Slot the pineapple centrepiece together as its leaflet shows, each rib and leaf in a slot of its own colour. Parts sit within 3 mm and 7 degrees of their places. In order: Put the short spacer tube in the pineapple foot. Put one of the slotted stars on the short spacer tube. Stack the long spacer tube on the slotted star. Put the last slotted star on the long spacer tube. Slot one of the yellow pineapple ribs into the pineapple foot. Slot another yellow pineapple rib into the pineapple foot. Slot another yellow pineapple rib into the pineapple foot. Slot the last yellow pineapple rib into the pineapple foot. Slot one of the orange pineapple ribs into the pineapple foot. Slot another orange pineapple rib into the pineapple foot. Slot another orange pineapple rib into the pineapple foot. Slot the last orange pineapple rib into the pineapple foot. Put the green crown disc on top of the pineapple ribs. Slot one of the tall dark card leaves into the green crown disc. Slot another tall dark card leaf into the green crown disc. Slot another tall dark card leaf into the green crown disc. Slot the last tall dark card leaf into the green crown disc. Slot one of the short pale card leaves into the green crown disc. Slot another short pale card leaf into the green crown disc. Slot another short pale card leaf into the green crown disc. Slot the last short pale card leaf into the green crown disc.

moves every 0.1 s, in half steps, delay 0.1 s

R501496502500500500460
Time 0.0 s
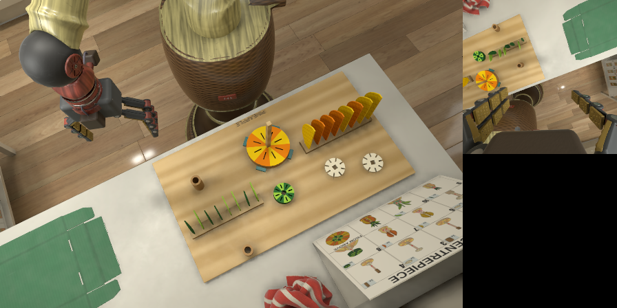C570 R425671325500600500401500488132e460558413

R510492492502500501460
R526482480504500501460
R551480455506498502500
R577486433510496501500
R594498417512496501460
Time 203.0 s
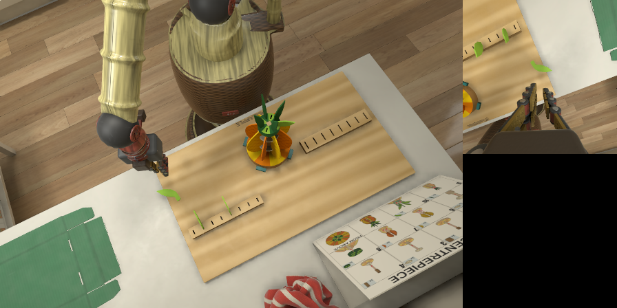C570 R431725322502600501400502491014e457594401

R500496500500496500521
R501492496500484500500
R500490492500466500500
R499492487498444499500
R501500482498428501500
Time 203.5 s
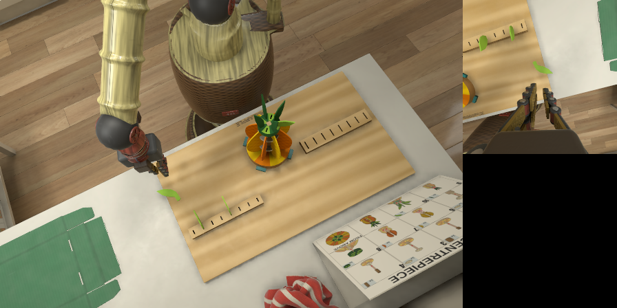C570 R431724321502600502404502473015e457594400

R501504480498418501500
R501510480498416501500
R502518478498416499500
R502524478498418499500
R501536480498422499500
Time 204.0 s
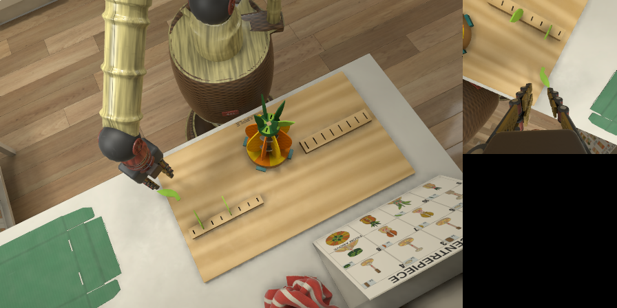C570 R431727315501600501448501415035e456597395

R500544485498434499500
R501550490498452499500
R501546496498472501500
R500536500498488501500
R501520502
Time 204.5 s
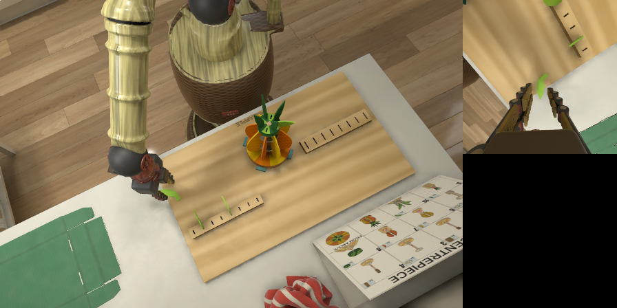C570 R431740311501600501491501400035e454602386

R501506502
hold
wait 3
R503496503
hold
hold
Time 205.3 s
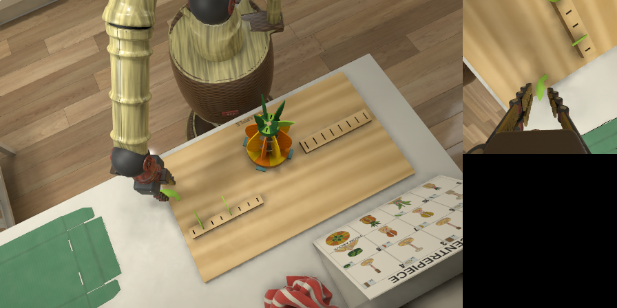C570 R431742311501600500491500400035e454603385

hold
R500514500
R500530500
R501532502
R501520502
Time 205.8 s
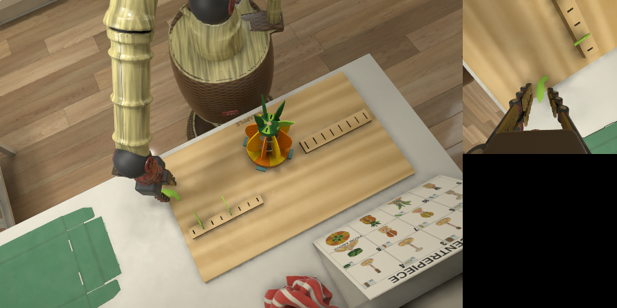C570 R431745311501600500491500400035e453604383

R501506502
hold
R501502502
hold
R501502502501500498490
R501502502501500498490
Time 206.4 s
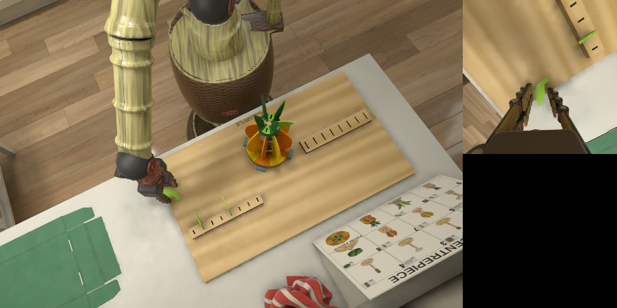C570 R431748311500600500491500400035e453605382

R501502502500500500490
hold
hold
hold
hold
